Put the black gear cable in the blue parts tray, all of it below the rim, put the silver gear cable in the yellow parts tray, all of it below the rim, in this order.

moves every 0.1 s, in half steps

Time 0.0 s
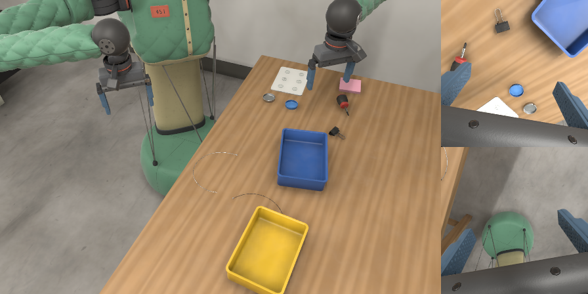C546 R434665444500600500404500473110e310628460 L578667469500600500404500472110e639630579

R498498501 L498496501500500500495
L491500494500496500500
L481504479500492500485
R497498502 L468510459500488500500
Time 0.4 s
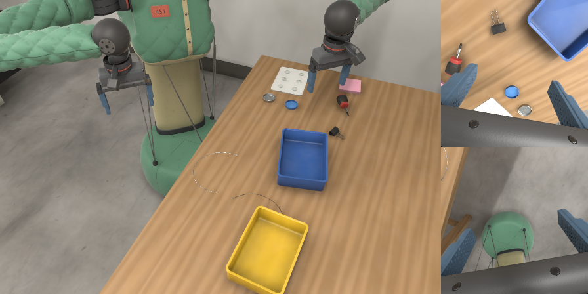C546 R434665444500600500404500473110e311628460 L576668466500600500405500468095e638630576

L456514443500482500486
L444520429499476498500
L436522417499472498487e464506390
L429524410500470500500e456504385
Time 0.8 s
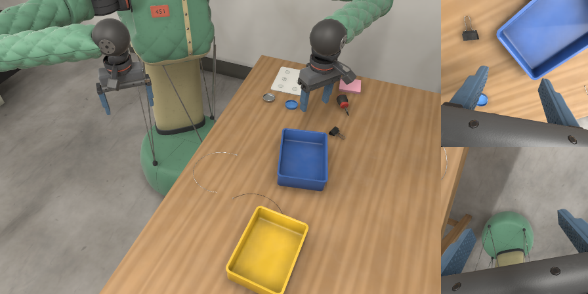C546 R434665444500600500404500473110e311628460 L564673449500600501413500451068e633631557

Re505504497 L428526408498470501486e452504386
L431526409497470499500
L430524407497470499486
L431530409500470500500
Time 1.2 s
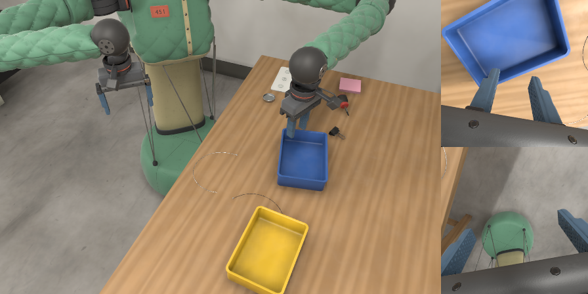C546 R434665444500600500404500473110e310628460 L551679431500600501424500435040e623632535

L431528406498470501490
L433530408497470499500e428516401
L436534413497470499496e426514405
L442536423497474499500e429516417
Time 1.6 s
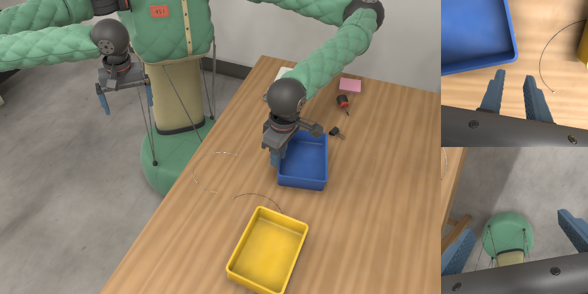C546 R433665444500600500404500473110e310628460 L534687408500600501443501418026e608634515

L451540436497478499500
L467536453498484501500
L479528468498490501500
L489514483497494499500
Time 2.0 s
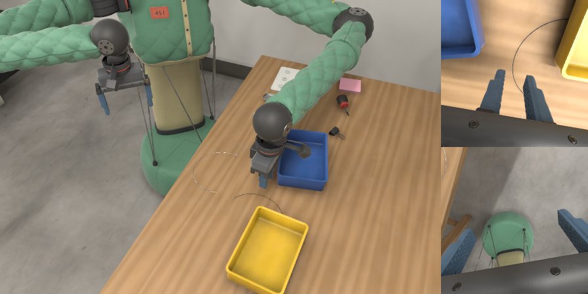C546 R433665443500600500404500473110e310628460 L528694399500600500452500412026e599638505

L497504495
hold
L502498503500500500500
hold
L499510503
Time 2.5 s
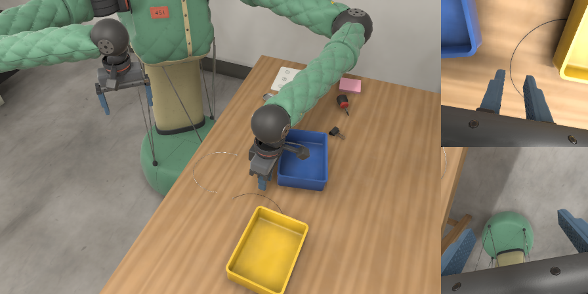C546 R433665444500600500404500473110e310628460 L527696398500600500453500412026e598638504

L501526504
L503544505
L504556507
L503554508e493528497
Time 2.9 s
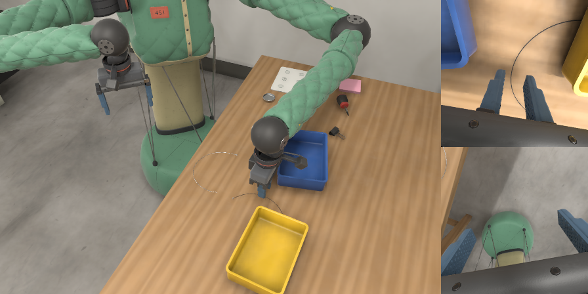C546 R434665444500600500404500473110e310628460 L527707399500600500453500412026e598643504

L502538506
L502522503
L502516503
L502508503
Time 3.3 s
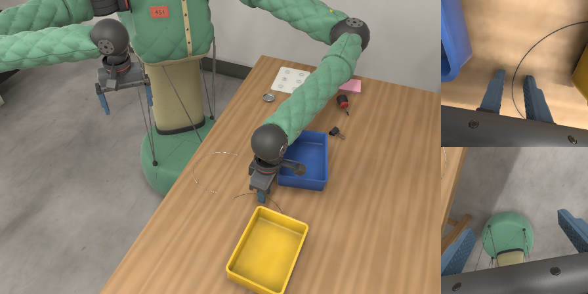C546 R433665444500600500404500473110e310628460 L527712399500600500453500412026e598646505

hold
hold
L502502503500502500495
hold
L502500503500500500500
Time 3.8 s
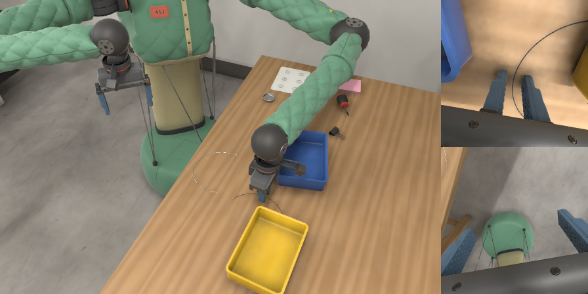C546 R433665444500600500404500473110e310628460 L527712399500600500452500412020e598646505

L501500502500500500495
L501500502
L501500502500500500497
hold
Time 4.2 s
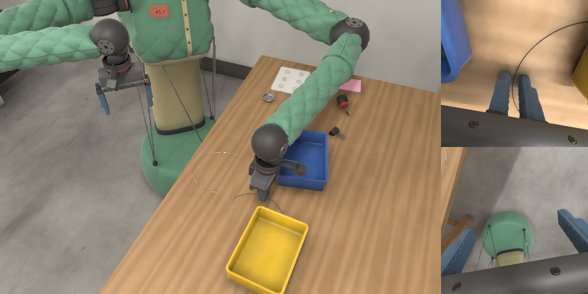C546 R433665444500600500404500473110e310628460 L528712399500600500452500412013e598646505

L499500503500500500496
hold
L501500504500500500497
hold
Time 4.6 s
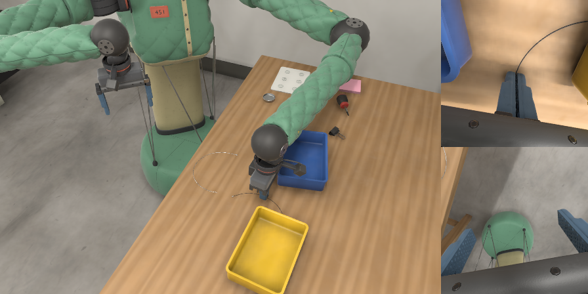C546 R433665444500600500404500473110e310628460 L527712399500600500452500412001e598646505

L502500503500500500497
hold
hold
L502496503
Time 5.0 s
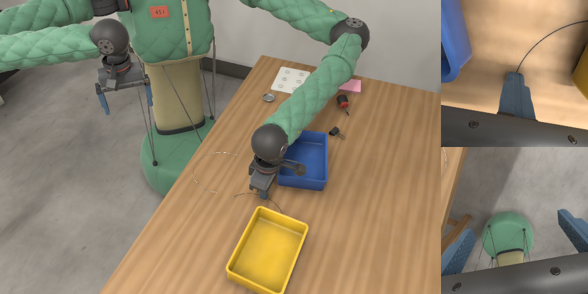C546 R433665444500600500404500473110e310628460 L527712399500600500452500412000e598646505

L504484502
L507466503
L512448504
L519440507
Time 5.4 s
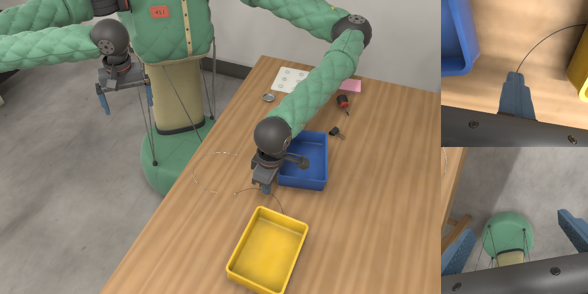C546 R433665444500600500404500473110e310628460 L529704400500600500452500412000e599644505

L524436508e503476501
L526438507e505474504
L526438507e505474504
L526438507
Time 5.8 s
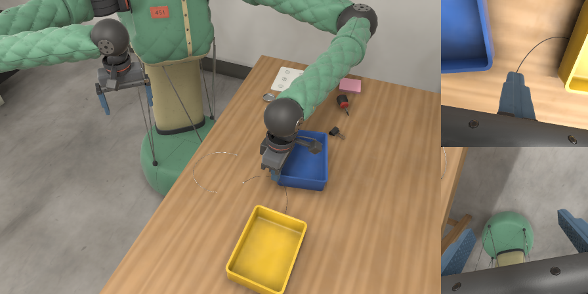C546 R433665444500600500404500473110e310628460 L534693401500600500452500412000e602637508

L520438506
L518434505
L512434507
L508434505
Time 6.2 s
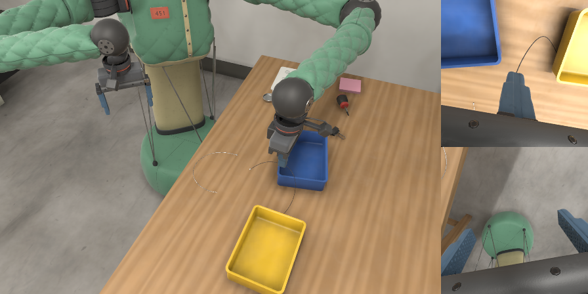C546 R433665444500600500404500473110e310629460 L538678402500600500452500412000e604631510

L504438502e488472489
L501442502
L499454503
L499472503
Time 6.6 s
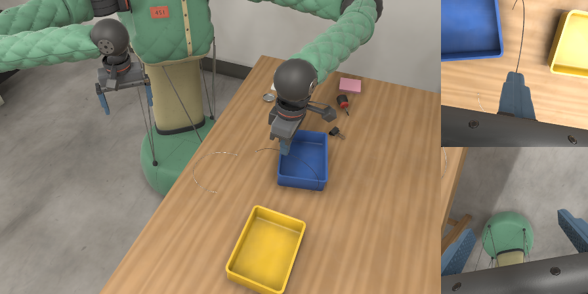C546 R433665444500600500404500473110e310628460 L538667402500600500452500412000e603625510

L501484502
L502492503
L502496503
hold
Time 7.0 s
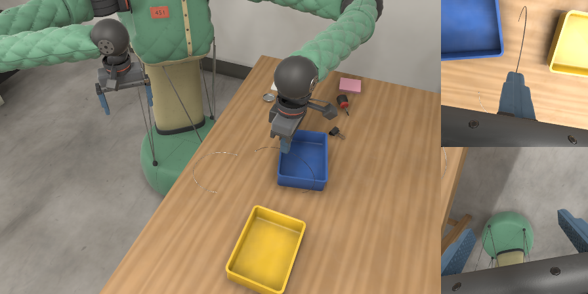C546 R433665444500600500404500473110e310628460 L538666401500600500452500412000e603625510

hold
hold
L502496503
L503494505
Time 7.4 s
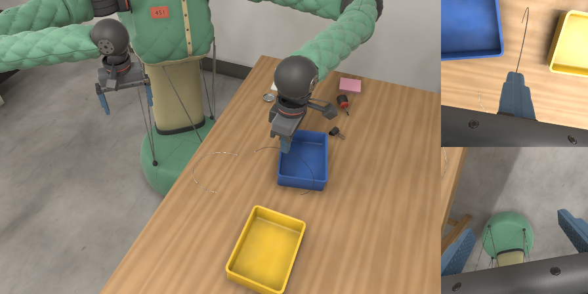C546 R433665444500600500404500473110e310628460 L538666402500600500452500412000e603625510

hold
hold
hold
hold
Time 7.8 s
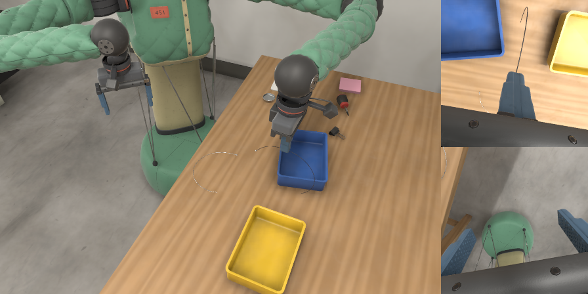C546 R433665444500600500404500473110e310628460 L538666402500600500452500412000e603624510

hold
L502482506
L505466511500504500500
L513454520500512500500
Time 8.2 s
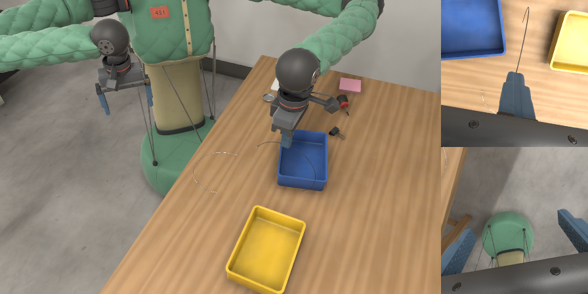C546 R433665444500600500404500473110e310628460 L539661403500600500450500413000e604623510

L521454532500520500500
L532466546500528500500
L541482559500536500500e536502541
L545492566500542500500e542506549
